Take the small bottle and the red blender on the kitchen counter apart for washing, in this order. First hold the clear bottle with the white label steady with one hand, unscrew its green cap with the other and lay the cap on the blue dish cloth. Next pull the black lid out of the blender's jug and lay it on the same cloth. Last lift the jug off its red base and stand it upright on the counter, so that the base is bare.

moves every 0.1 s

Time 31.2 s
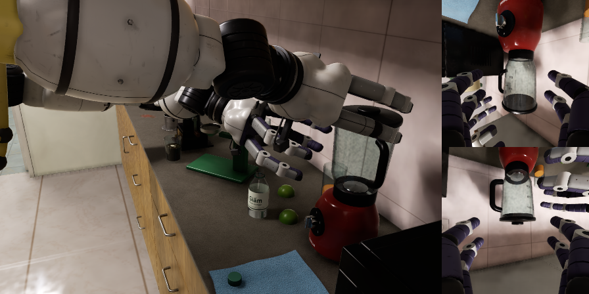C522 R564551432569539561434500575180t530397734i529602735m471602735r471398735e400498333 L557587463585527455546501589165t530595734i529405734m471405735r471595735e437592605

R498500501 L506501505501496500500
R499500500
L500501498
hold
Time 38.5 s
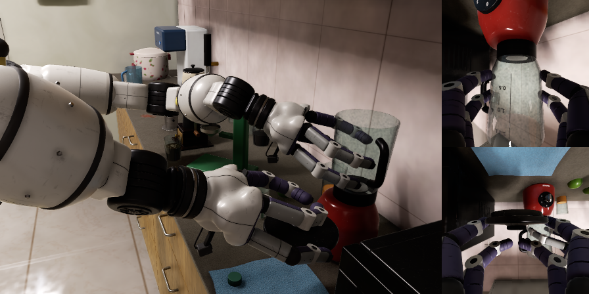C522 R541601404587539530468500595137t530422734i529585734m471519726r471481726e393497318 L583590453588536470533500595115t530572735i529431734m471430734r471575734e450588577

R499554501500504500500e524563473
R499553501500503500500e521569470
R500552500501502500500e517568473
R500550499e513568475
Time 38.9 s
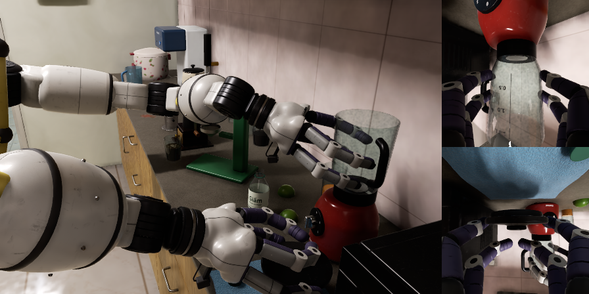C522 R541623404588540525473500596137t530422734i529585734m471519726r471481726e403522308 L583590453588536470533500595115t530572735i529431734m471430734r471575734e450588577

R500548499501500499500e510561481
R500538499e507546489
R500526501e504528495
R499518500e502517497
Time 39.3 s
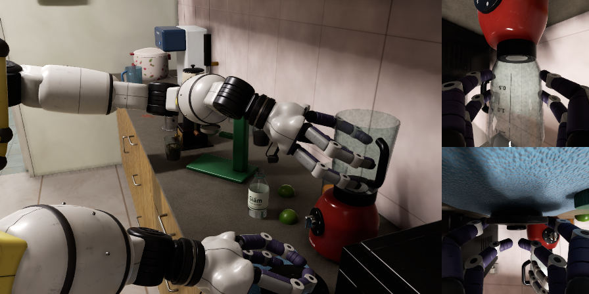C522 R541638404589539525473500596137t530422734i529585734m471519726r471481726e406541304 L583590453588536469533500594115t530572735i529431734m471430734r471575734e450588577

R499513500
R500507500
R500505500
R500505500 L500500500
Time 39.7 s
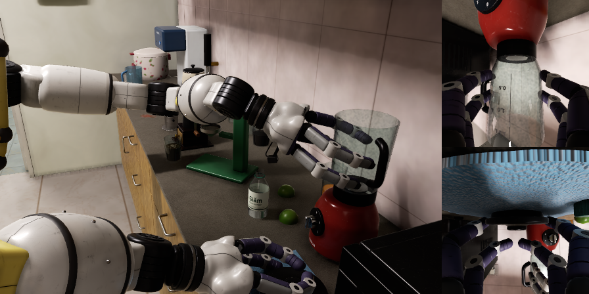C522 R541639404589538525473500596137t529423734i529586734m471519726r471481726e406544303 L583590453588536469533500594115t530572735i529431734m471430734r471575734e450588577

hold
Rt500527498i500458497
R500502499t500510500i500484501 L500500500
R500499499t500499500i500500501m500501500r500499500
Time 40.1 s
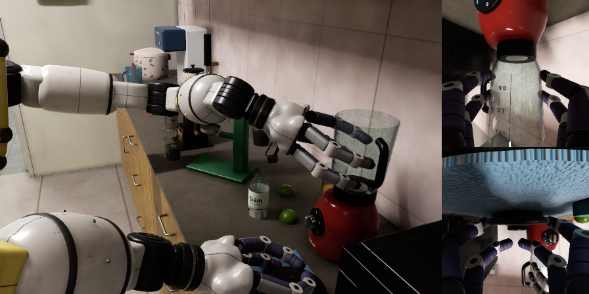C522 R541639404589539525473499596139t529423734i529587734m471519726r471481726e406544303 L583590453588536469533500594115t530572735i529431734m471430734r471575734e450588577

Rt500496500i500502500m500503500r500497500
Rt500494500i500503500m500505500r500495500
Rt500486500i500513500m500531505r500469505
R500499500t500479500i500526500m500558508r500442508 L499500500
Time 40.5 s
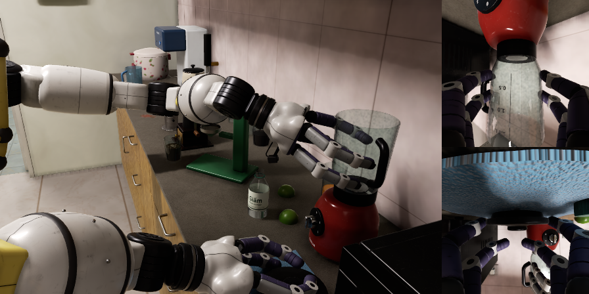C522 R541639404589539525473500596160t529412734i529597734m471537730r471463730e406544303 L583590453588536469533500594115t530572735i529431734m471430734r471575734e450588577

Rt500477500i500520501m500566507r500434507
Rt501493501i500512500
Rt501499500i500499500m500524499r500477499
Rt500505500i500495500r500491499
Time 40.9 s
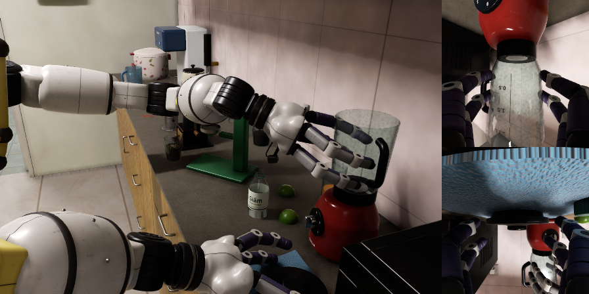C522 R541639404589539525473500596188t530399735i529612735m471595735r471406735e406544303 L583590453588536469533500594115t530572735i529431734m471430734r471575734e450588577

Rt500504500i500492500
Ri500492500
Ri500492500
Ri500492500
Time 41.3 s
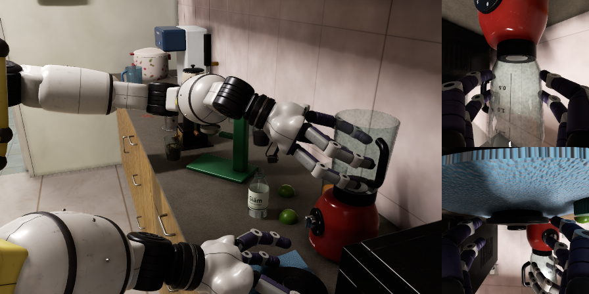C522 R541639404589539525473500596174t530402735i529602735m471597734r471403734e406544303 L583590453588536469533500594115t530572735i529431734m471430734r471575734e450588577

R500499500t500498500i500497500m500503500r500497500
R500493500 L500497500
R500484500t500498500 L500494500
R498473499 L499491500
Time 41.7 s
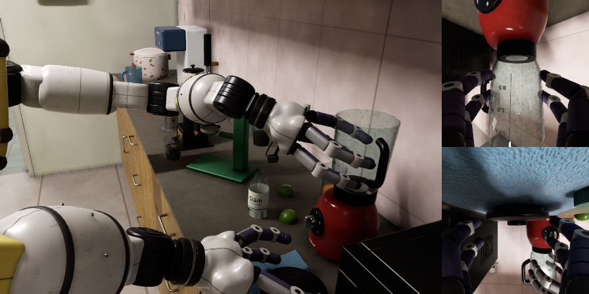C522 R541635404589539525473500596174t530400735i529600735m471599734r471400734e406542303 L583589453588536469533500594115t530572735i529431734m471430734r471575734e450588576

R493466497m500501500e491469498 L499488500e501492501
R484467493 L499487500
R477472488e481480480 L499487501
R470482484e478496470 L499489500
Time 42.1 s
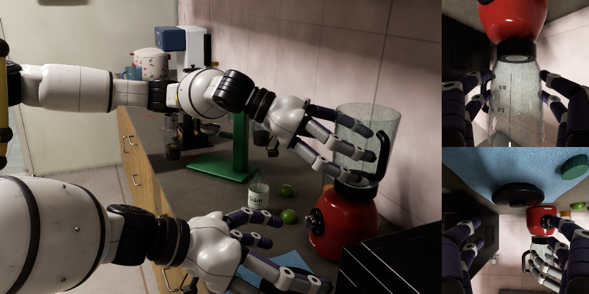C522 R533622401589539525473500596174t530400735i529600735m471600734r471400734e400531298 L583585453588536469533500594115t530572735i529431734m471430734r471575734e450585577

R468488483e477500468 L499489499
R466490483 L500489500
R467490483 L500489501
R473492486 L500490501
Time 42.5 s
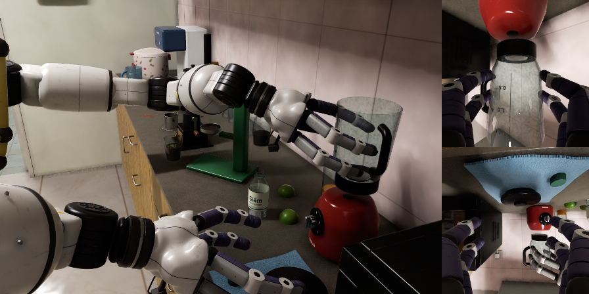C522 R520617394589539525473500596174t530400735i529600735m471600734r471400734e390530286 L583581453588536469533500594115t530572735i529431734m471430734r471575734e451583576

R481495490 L499491500
R490498495
hold
hold
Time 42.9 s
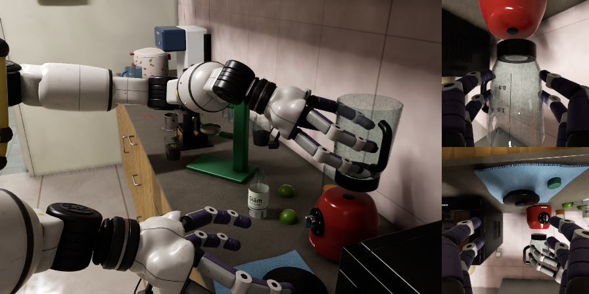C522 R516616392589539525473500596174t530400735i529600735m471600734r471400734e386529282 L583580453588536469533500594115t530572735i529431734m471430734r471575734e451583576

hold
L489498501
L477497504499501500500
L462498507e492503524
